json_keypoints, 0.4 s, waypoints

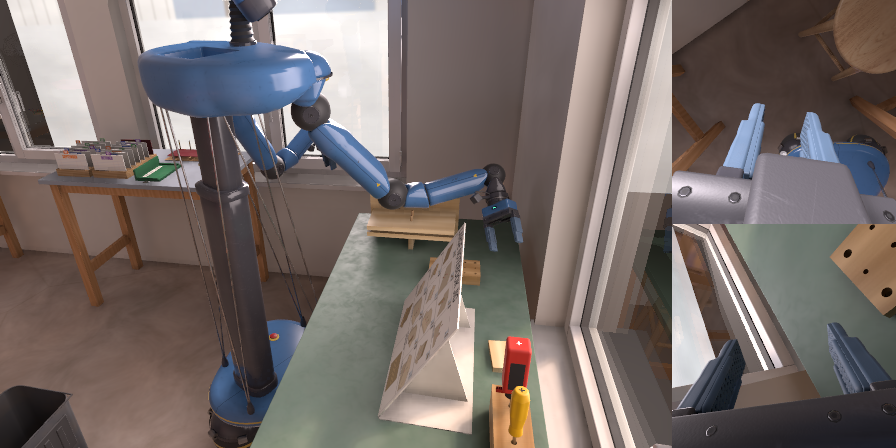R 379 -696 904, -52 -54 -66, -9 80 -59, 78. L 592 261 872, 21 2 -98, -17 -98 -5, 36. Base. Camera -848 -1271 1648, 61 65 -46, 70 -71 -6
{"right": {"points": [442.3, -631.8, 982.9, 383.6, -735.7, 932.4, 374.9, -657.2, 875.2]}, "left": {"points": [566.8, 258.7, 989.1, 587.2, 233.1, 870.2, 596.6, 288.6, 873.2]}, "base": [0.0, 0.0, 0.000]}

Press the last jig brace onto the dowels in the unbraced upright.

{"right": {"points": [317.5, -702.7, 942.0, 257.7, -809.5, 899.6, 215.9, -728.1, 865.8]}, "left": {"points": [566.8, 258.8, 989.0, 587.2, 233.2, 870.2, 596.5, 288.7, 873.2]}}
